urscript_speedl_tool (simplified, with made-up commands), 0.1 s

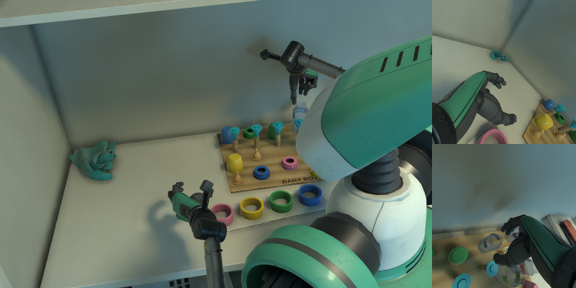R 238 718 1283, 0 100 0, 55 0 84, 56, tips 15 12 124, 24 82 125, 6 82 125, -10 40 66, -22 39 59. L -111 797 915, 26 34 90, 96 0 -27, 74, tips 15 -2 124, 24 -91 126, 6 -91 125, -10 -40 66, -22 -39 59. Base. Camera 883, -4 57 82, 100 6 0

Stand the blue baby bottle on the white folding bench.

right: speedl(in_tool([0.002, 0.042, 0.028, 0.00, 0.00, 0.13]), a=5)
right: rq_move(106)
right: set_thumb([0.000, 0.000, 0.000])
right: set_index([0.000, 0.000, 0.000])
right: set_middle([0.000, 0.000, 0.000])
right: set_ring([0.000, 0.000, 0.000])
right: set_little([0.000, 0.000, 0.000])
left: speedl(in_tool([-0.033, 0.006, 0.022, 0.02, 0.01, -0.01]), a=5)
left: rq_move(59)
left: set_thumb([0.000, 0.000, 0.000])
left: set_index([0.000, 0.000, 0.000])
left: set_middle([0.000, 0.000, 0.000])
left: set_ring([0.000, 0.000, 0.000])
left: set_little([0.000, 0.000, 0.000])
set_base([0.000, 0.000, 0.00])
